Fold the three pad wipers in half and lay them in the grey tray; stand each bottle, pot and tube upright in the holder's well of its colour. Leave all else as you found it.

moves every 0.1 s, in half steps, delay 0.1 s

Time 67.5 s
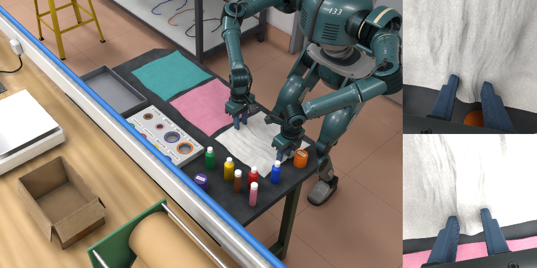C545 R535803561506600493423500436029e529730638 L571802520494600507577500564030e642721528

R500504500502500501495 L500504500500500500496
hold
hold
hold
R503504500501500498495 L503504500501500498494
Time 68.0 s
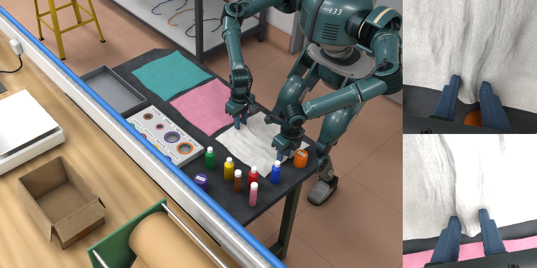C545 R535803561505600493423499436024e530730638 L570802519494600506577501564026e642721528

hold
R502504501498500499497 L502506501501500498497
hold
hold
hold
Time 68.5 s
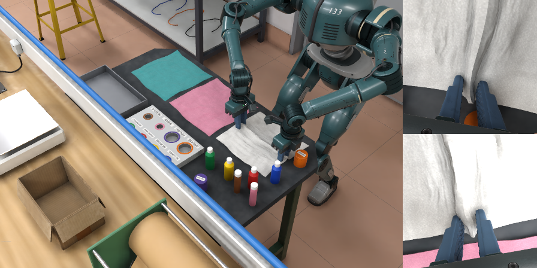C545 R536803561506600492423499436017e529730638 L570802519494600507577500564018e642721528

R500504500501500498497 L502504501500500500496
hold
hold
hold
R500504500502498501495 L503506500501500498494
hold
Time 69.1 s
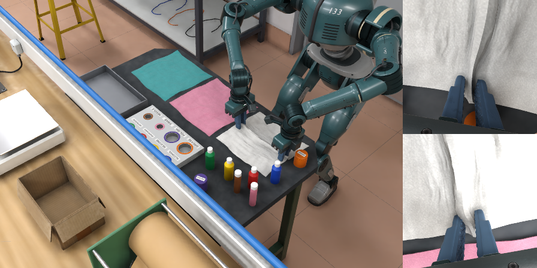C545 R535803561506600493423500436010e530730638 L570802520494600506577501564010e642721528

R502504501500500500497
hold
R500504500500500500506
hold
hold
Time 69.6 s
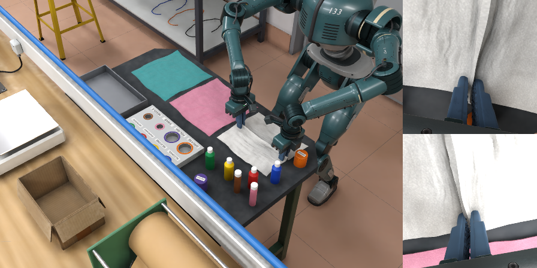C545 R536803561505600493424500435007e530730638 L570802520494600506577500564007e642721528

hold
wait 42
R500504500500500500495 L502504501500500500495
hold
hold
hold
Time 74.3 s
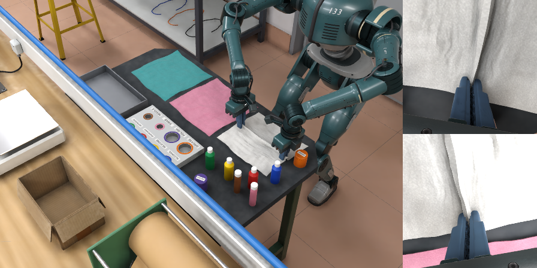C545 R536803561505600493424499435002e529730638 L571802520494600506577501564002e642721528

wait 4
R500498500 L501498498
R500490500 L501490498
R498478499 L500480500
R498468499 L500468500
R500460500501500498500 L500460500
R500458500 L500458500501500498500
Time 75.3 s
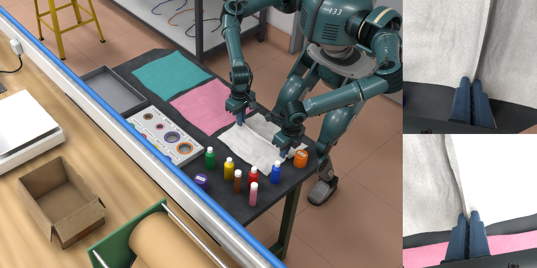C545 R536798561505600493424500435002e529728638 L571798520494600506577501564002e643719528

R500456500 L498456499
R500456500 L498456499
R500454500 L501456498
R500454500 L501456498e503472505
R500456500 L500456500e503474505
